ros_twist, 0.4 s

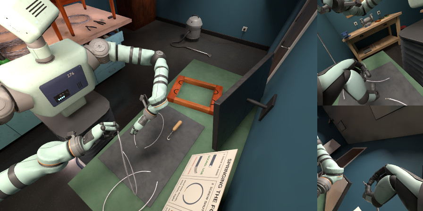R 455 -33 385, 41 75 -51, 28 43 86, 0, tips 15 32 91, 16 42 92, 6 38 52. L 400 85 183, -36 -4 -93, -10 99 0, 9, tips 14 -24 90, 15 -55 92, 5 -37 62. Base. Camera 720 -182 834, -37 54 -76, 82 58 1

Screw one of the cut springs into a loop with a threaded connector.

right_twist: {linear: {x: 0.015, y: -0.077, z: -0.134}, angular: {x: 0.18, y: -0.13, z: -0.47}}
right_gripper: {position: 0.000}
right_thumb: {thumb_x: 0.002, thumb_y: 0.008, thumb_z: -0.005}
right_index: {index_x: 0.003, index_y: -0.005, index_z: -0.008}
right_middle: {middle_x: 0.000, middle_y: 0.000, middle_z: 0.000}
left_twist: {linear: {x: -0.017, y: -0.064, z: -0.074}, angular: {x: 0.00, y: 0.00, z: 0.00}}
left_gripper: {position: 0.009}
left_thumb: {thumb_x: 0.000, thumb_y: 0.000, thumb_z: 0.000}
left_index: {index_x: 0.000, index_y: 0.000, index_z: 0.000}
left_middle: {middle_x: 0.000, middle_y: 0.000, middle_z: 0.000}
cmd_vel: {linear: {x: 0.000, y: 0.000}, angular: {z: 0.000}}
